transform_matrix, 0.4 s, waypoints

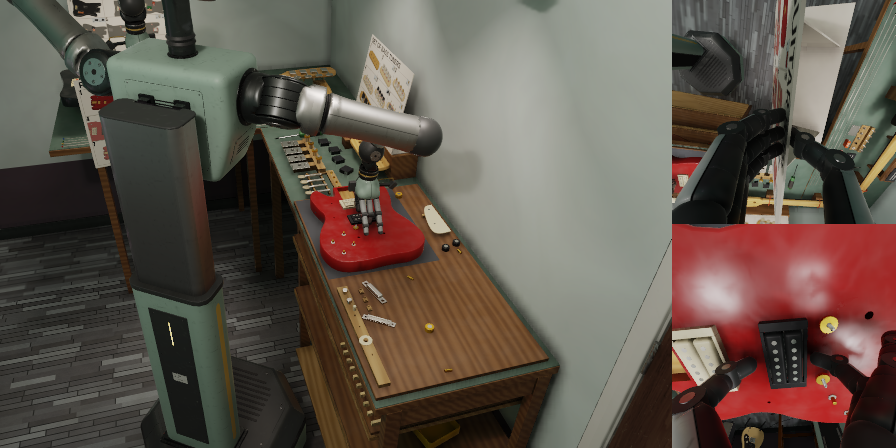R 399 -348 63, -6 5 -100, -81 -58 2, 58, tips 0 -39 135, 23 102 129, 0 36 139, -23 102 129. L 433 415 401, 6 5 -100, 72 69 7, 0, tips 0 9 144, 23 -6 146, 0 -6 146, -23 -6 146. Base. Camera -1059 -747 1122, 77 26 -59, 33 -94 2
right matrix: 0.578 -0.814 -0.056 0.399 -0.813 -0.580 0.051 -0.348 -0.074 0.016 -0.997 0.063; gripper: 0.058; thumb: 0.000 -0.039 0.135; index: 0.023 0.102 0.129; middle: 0.000 0.036 0.139; ring: -0.023 0.102 0.129
left matrix: -0.697 0.715 0.055 0.433 0.717 0.695 0.050 0.415 -0.002 0.075 -0.997 0.401; gripper: 0.000; thumb: 0.000 0.009 0.144; index: 0.023 -0.006 0.146; middle: 0.000 -0.006 0.146; ring: -0.023 -0.006 0.146
base: 0.000 0.000 0.000

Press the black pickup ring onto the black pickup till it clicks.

right matrix: 0.578 -0.815 -0.053 0.396 -0.812 -0.580 0.060 -0.349 -0.079 0.008 -0.997 0.057; gripper: 0.072; thumb: 0.000 -0.040 0.139; index: 0.023 0.103 0.129; middle: 0.000 0.050 0.144; ring: -0.023 0.102 0.130
left matrix: -0.697 0.715 0.055 0.434 0.717 0.695 0.053 0.414 0.000 0.077 -0.997 0.402; thumb: 0.000 -0.013 0.131; index: 0.023 0.008 0.138; middle: 0.000 0.007 0.139; ring: -0.023 0.008 0.139
